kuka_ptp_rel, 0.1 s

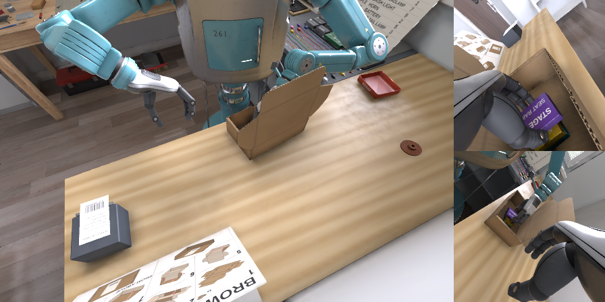R joints 89 47 -65 97 111 -77 -69, 512 -154 974, 26 10 -96, -38 93 0, 56, tips 16 11 124, 22 82 125, 4 82 125. L joints 37 49 -56 138 31 -66 27, 377 103 790, 5 -5 -100, -69 72 -7, 46, tips 15 -15 125, 21 -76 126, 4 -76 126. Torso joints 226. Base. Camera 871 2 1369, -54 -4 -84, -1 100 -4

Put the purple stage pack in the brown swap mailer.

R: GRIP(56.9)
L: GRIP(51.1)
